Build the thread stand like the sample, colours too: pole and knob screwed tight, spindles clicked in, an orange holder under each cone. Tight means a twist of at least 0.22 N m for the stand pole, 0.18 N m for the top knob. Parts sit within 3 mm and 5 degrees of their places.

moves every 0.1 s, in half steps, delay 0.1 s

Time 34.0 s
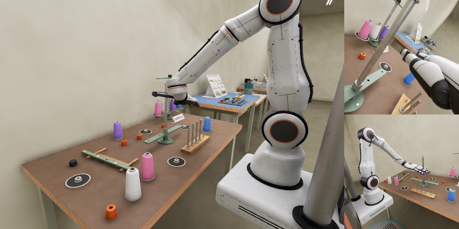C515 R515574481511595528532470590041t578648606i538704637m506718645r475706639l445670626e569456394

R509550503498502494500t498501500
R506526501t501500500
R503508501500498500500t501500500
Rt502499500
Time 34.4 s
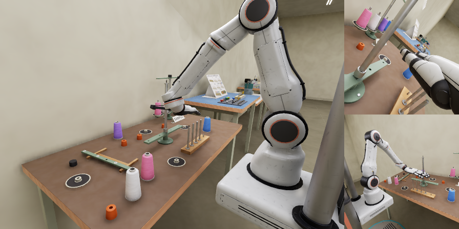C515 R517583481515595528533469589041t579648606i538704637m506718645r475706639l444671625e564458397

Rt501499500
Rt500500499
R498498511t499501500
R493496529502498499500
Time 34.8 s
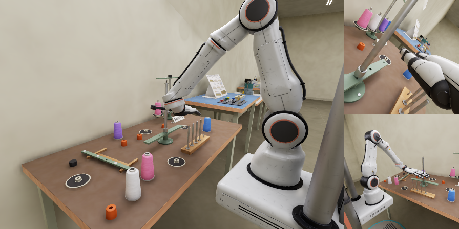C515 R517584481515595528532469589042t580647605i538704637m506718645r475706639l444671625e564458397

R485498556
R477498579
R483498592
R493498595
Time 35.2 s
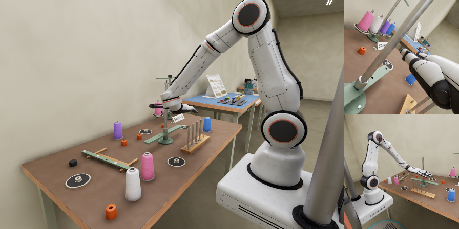C515 R513584495515595528531469590042t579648605i538704637m506718645r475706639l444671625e559462405

R484498569
R465498534
R466496499
R481496479
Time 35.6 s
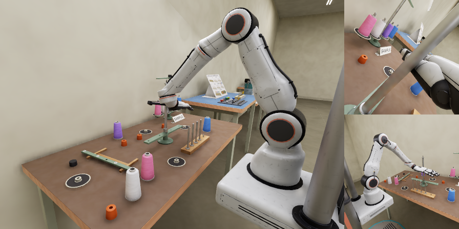C515 R508584507514595528532469590040t576649606i538704637m506718645r475706639l444671625e555465410

R484496470t502499500
R485494464
R485494464
R484492463t508497500
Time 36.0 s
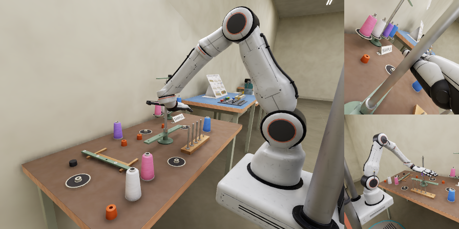C515 R508584503511596527534471589039t572650606i538704637m506718645r475706639l444671625e556464408

R485494464t510496500
R486496466t512496499
R486496466
R485496464
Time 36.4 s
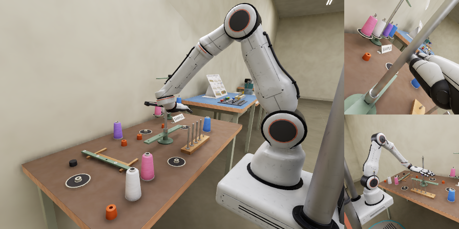C515 R506584496511595528534470589039t571650606i538704637m506718645r475706639l444671625e556463405

R485496464t514495499
R485496464t515495499
R486496466
R487496467t516494499
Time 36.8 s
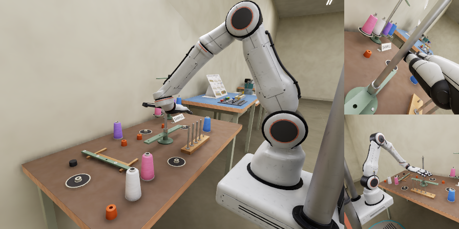C515 R505584489512595528535470589040t573649606i538704637m506718645r475706639l444671625e556462402

R505496475t518493499
R527496483t519493499
R535496508t517493499
R525498536t510496499
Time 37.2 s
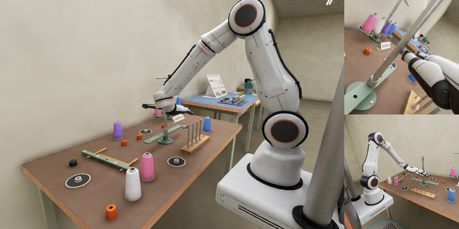C515 R508584484513595528534469589043t583646605i538704637m506718645r475706639l444671625e558461399

R519498552t508496499
R517498556t495502501
R512498567t487506501
R505498581t487506501
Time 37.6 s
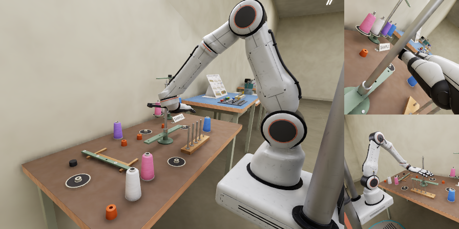C515 R512583496515595528531469590047t591643605i538704637m506718645r475706639l444671625e558462405

R488498567t491503500
R467498533t499500500
R466498499t499500500
R482498478t497501500
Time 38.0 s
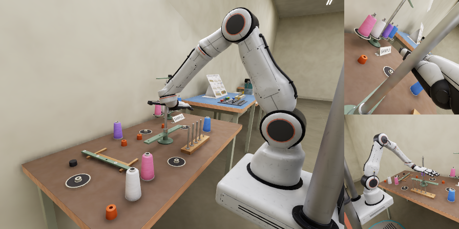C515 R508584508515595528532469590042t580647605i538704637m507718645r476706639l444671625e555465410

R486496469
R485496464t503499500
R484494463t507498500
R481494462t510497500
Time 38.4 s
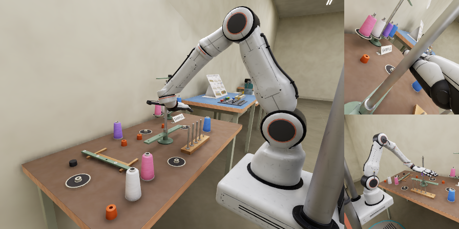C515 R508584503511596527534471589039t571650606i538704637m506718645r476706639l444671625e556464408

R485494464t509497500
R488498465t506498500
R488496465t507497500
R488496465
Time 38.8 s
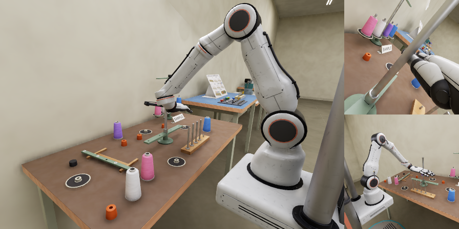C515 R506584495512595528534470589039t573650606i538704637m506718645r475706639l444671625e556463404

R488496465t510496499
R488498465t515495499
R486498466t515495499
R488498465t515495499
